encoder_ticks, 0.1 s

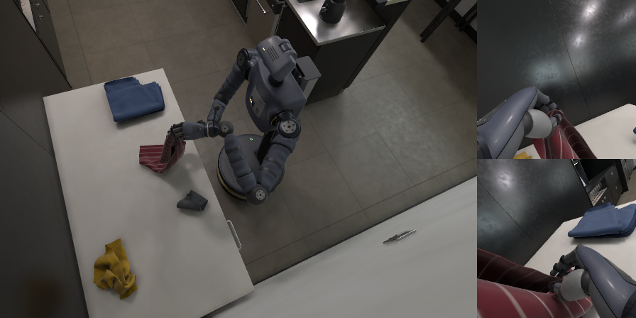R joints 20 6 -49 110 -48 -82 137, 573 -33 936, 88 37 -31, 39 -92 0, 7, tips 15 36 125, 21 59 126, 4 58 126, -12 56 122, -28 58 110. L joints 75 42 -61 131 20 -72 83, 549 51 1161, 61 -42 -67, -74 0 -67, 0, tips 17 -52 120, 21 -62 127, 3 -55 123, -12 -52 121, -28 -54 110. Torso joints 659. Base. Camera 654 685 2252, -26 -34 -90, -91 39 11
2278,2113,1490,3299,1506,1118,3611,7,15,36,125,21,59,126,4,58,126,-12,56,122,-28,58,110,2905,2527,1352,3536,2277,1233,2992,0,17,-52,120,21,-62,127,3,-55,123,-12,-52,121,-28,-54,110,659,0,0,2048

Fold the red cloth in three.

2277,2112,1489,3299,1505,1118,3611,0,15,42,124,21,54,126,4,52,126,-12,51,122,-27,52,110,2905,2527,1352,3536,2277,1233,2992,0,21,-79,101,20,-33,114,4,-48,119,-12,-52,121,-28,-55,110,659,0,0,2048
